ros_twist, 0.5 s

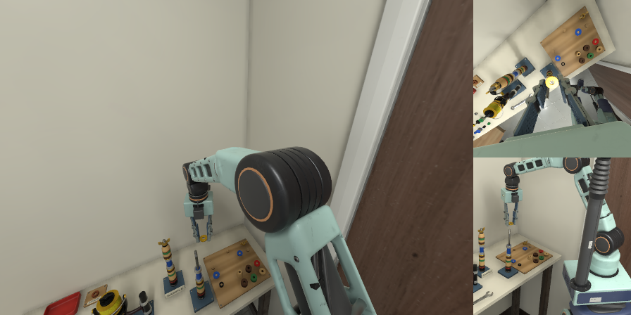R 421 383 290, 1 0 -100, 35 -94 0, 29. Base. Camera 10 156 799, 90 21 -38, 22 -97 0

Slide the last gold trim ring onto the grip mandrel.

twist: {linear: {x: -0.093, y: 0.015, z: 0.001}, angular: {x: 0.01, y: 0.01, z: -0.06}}
gripper: {position: 0.020}
cmd_vel: {linear: {x: 0.000, y: 0.000}, angular: {z: 0.000}}
